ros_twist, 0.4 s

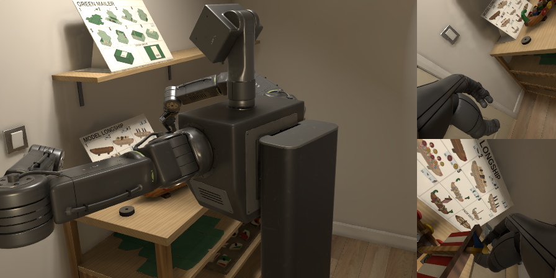R 701 -334 1101, -1 -43 -90, 100 -5 1, 5, tips 14 27 105, 14 51 106, 5 38 54, -9 36 48, -18 35 44. L 402 328 1095, 0 0 -100, -96 27 0, 27, tips 12 -19 104, 20 -59 105, 6 -59 105, -8 -34 55, -18 -33 50. Base. Camera -532 711 1574, 67 -68 -30, -72 -69 -4

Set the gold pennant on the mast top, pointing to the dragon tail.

right_twist: {linear: {x: 0.002, y: 0.009, z: -0.020}, angular: {x: 0.00, y: 0.00, z: 0.00}}
right_gripper: {position: 0.000}
right_thumb: {thumb_x: 0.000, thumb_y: 0.000, thumb_z: 0.000}
right_index: {index_x: 0.000, index_y: 0.000, index_z: 0.000}
right_middle: {middle_x: 0.000, middle_y: 0.000, middle_z: 0.000}
right_ring: {ring_x: 0.000, ring_y: 0.000, ring_z: 0.000}
right_little: {little_x: 0.000, little_y: 0.000, little_z: 0.000}
left_twist: {linear: {x: 0.000, y: 0.000, z: 0.000}, angular: {x: 0.00, y: 0.00, z: 0.00}}
left_gripper: {position: 0.027}
left_thumb: {thumb_x: 0.000, thumb_y: 0.000, thumb_z: 0.000}
left_index: {index_x: 0.000, index_y: 0.000, index_z: 0.000}
left_middle: {middle_x: 0.000, middle_y: 0.000, middle_z: 0.000}
left_ring: {ring_x: 0.000, ring_y: 0.000, ring_z: 0.000}
left_little: {little_x: 0.000, little_y: 0.000, little_z: 0.000}
cmd_vel: {linear: {x: 0.000, y: 0.000}, angular: {z: 0.000}}
